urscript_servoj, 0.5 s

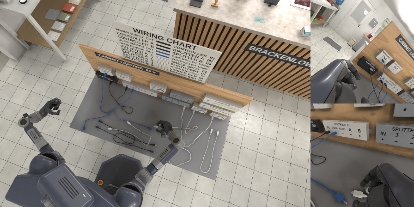R joints 18 21 10 77 48 -86 -23, 513 -207 35, -12 63 -77, 98 19 0, 19, tips 15 23 124, 15 71 125, 6 44 74, -10 40 66, -21 39 59. L joints 89 30 -30 71 99 -94 1, 399 443 180, 33 -93 -14, -94 -34 0, 25, tips 16 -19 107, 17 -74 108, 6 -44 74, -10 -40 66, -21 -39 60. Torso joints 669. Base. Camera 250 -273 1402, 30 10 -95, 33 -94 0
servoj([0.3096, 0.3679, 0.1708, 1.3489, 0.8307, -1.5020, -0.3970]) # right
rq_move(204) # right
set_thumb([0.015, 0.023, 0.124]) # right
set_index([0.015, 0.071, 0.125]) # right
set_middle([0.006, 0.044, 0.074]) # right
set_ring([-0.010, 0.040, 0.066]) # right
set_little([-0.021, 0.039, 0.059]) # right
servoj([1.5600, 0.5185, -0.5319, 1.2369, 1.7244, -1.6454, 0.0248]) # left
rq_move(189) # left
set_thumb([0.016, -0.019, 0.107]) # left
set_index([0.017, -0.074, 0.108]) # left
set_middle([0.006, -0.044, 0.074]) # left
set_ring([-0.010, -0.040, 0.066]) # left
set_little([-0.021, -0.039, 0.060]) # left
set_torso([0.669])
set_base([0.000, 0.000, 0.0000])

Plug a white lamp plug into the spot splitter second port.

servoj([0.3055, 0.3784, 0.1667, 1.2635, 0.8363, -1.4599, -0.4588]) # right
rq_move(247) # right
set_thumb([0.015, 0.038, 0.121]) # right
set_index([0.016, 0.056, 0.122]) # right
set_middle([0.006, 0.043, 0.072]) # right
set_ring([-0.010, 0.041, 0.064]) # right
set_little([-0.021, 0.039, 0.057]) # right
set_little([-0.021, -0.039, 0.059]) # left
set_base([0.000, 0.000, 0.0002])
